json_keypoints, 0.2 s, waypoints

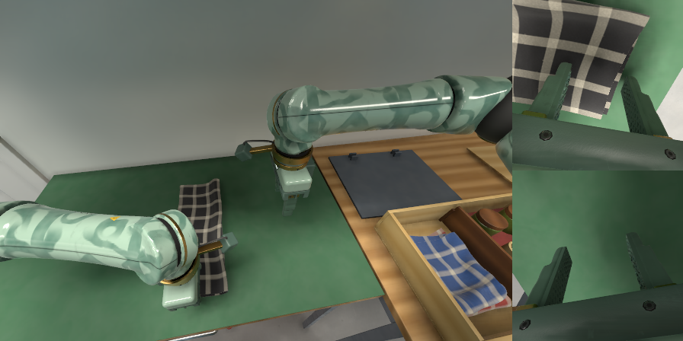R 435 -121 123, 0 0 -100, 100 -1 0, 57. L 326 88 26, 6 1 -100, -100 0 -6, 52. Base. Head -10 46. Camera 181 -14 491, 68 -12 -72, -17 -98 0
{"right": {"points": [434.5, -121.8, 242.8, 396.2, -120.9, 122.8, 473.2, -121.9, 122.9]}, "left": {"points": [319.5, 87.5, 146.1, 290.2, 88.1, 24.3, 362.3, 88.4, 28.4]}, "base": [0.0, 0.0, 0.000], "head": [-0.176, 0.802]}

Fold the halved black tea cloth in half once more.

{"right": {"points": [434.4, -121.7, 242.9, 396.2, -120.8, 122.8, 473.1, -121.8, 123.0]}, "left": {"points": [317.4, 88.0, 136.7, 288.7, 88.4, 14.7, 360.8, 88.7, 19.1]}, "base": [0.0, 0.1, 0.000]}
